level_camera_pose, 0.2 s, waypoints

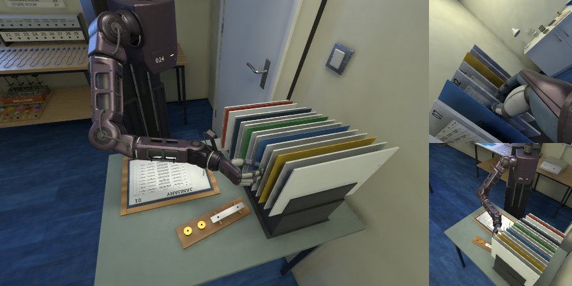R 156 438 357, 99 -3 16, 16 0 -99, 6, tips 13 29 104, 18 48 106, 4 48 106, -10 50 102, -24 50 92. Base. Camera 660, 4 70 72, 100 -6 0
R539609339599497516516500401006t500500500i500500500m500500500r500500500l500500500 B500500500

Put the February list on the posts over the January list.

R539609339599497516516500401000t500504500i500494499m500494499r500496500l501494499
